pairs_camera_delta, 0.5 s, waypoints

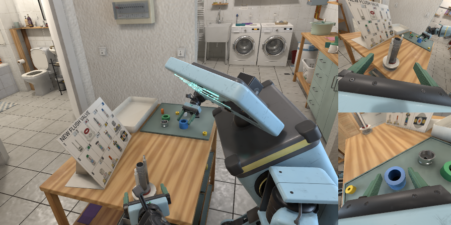R 92 51 1397, -54 77 -34, -76 -27 59, 72. L -80 265 743, -22 -16 96, 97 -18 19, 110. Base. Camera 1553, -6 -88 -47

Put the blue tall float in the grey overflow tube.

R: position x=+1 y=+11 z=+5 rotation rx=+0.1 ry=+0.1 rz=-0.1 | L: position x=+0 y=+0 z=+0 | base forward=+0 left=+0 turn_left=+0.0
